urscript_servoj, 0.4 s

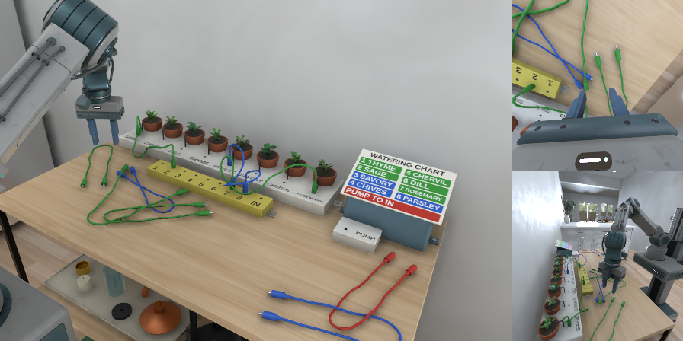R joints 4 54 50 84 -45 61 23, 598 261 114, 3 2 -100, -54 84 1, 43. Torso joints 427. Base. Camera -76 -588 625, 75 42 -51, 51 -86 4
servoj([0.0702, 0.9430, 0.8765, 1.4607, -0.7800, 1.0706, 0.3934])
rq_move(156)
set_torso([0.427])
set_base([0.000, 0.000, 0.0000])

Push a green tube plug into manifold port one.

servoj([-0.1640, 1.2134, 0.8038, 0.9894, -0.7218, 1.6822, 0.1639])
rq_move(149)
